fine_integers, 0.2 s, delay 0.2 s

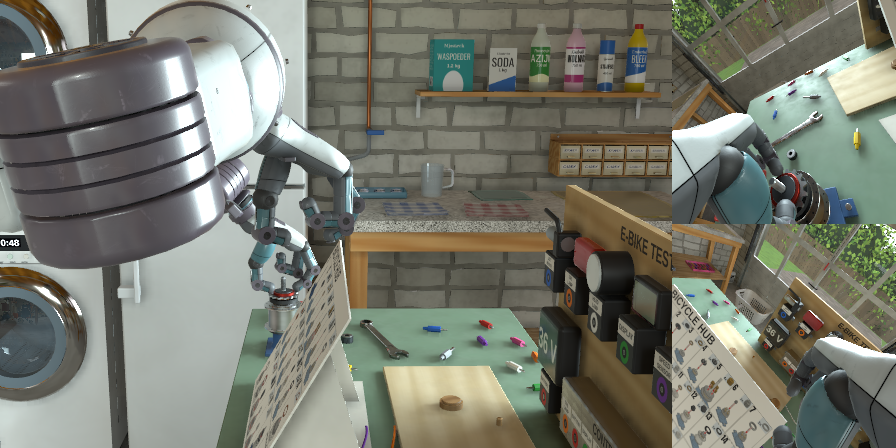R 541 -101 351, 0 -1 -100, 98 20 0, 25, tips 24 26 133, 25 90 135, 9 54 93. L 584 469 119, 0 0 -100, -99 -13 0, 21, tips 24 -29 135, 25 -84 137, 9 -56 78. Base. Camera 389 -1052 584, 19 96 -21, 98 -19 1
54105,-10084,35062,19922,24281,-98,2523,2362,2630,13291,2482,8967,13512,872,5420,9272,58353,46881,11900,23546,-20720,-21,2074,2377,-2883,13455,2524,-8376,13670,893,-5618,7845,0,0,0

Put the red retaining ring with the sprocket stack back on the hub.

54102,-10124,35014,19924,24286,-100,2533,2368,2637,13284,2502,8945,13556,872,5448,9271,58430,46793,12017,23542,-20721,-30,2222,2368,-2780,13468,2524,-8471,13673,896,-5621,7835,-1,9,-2
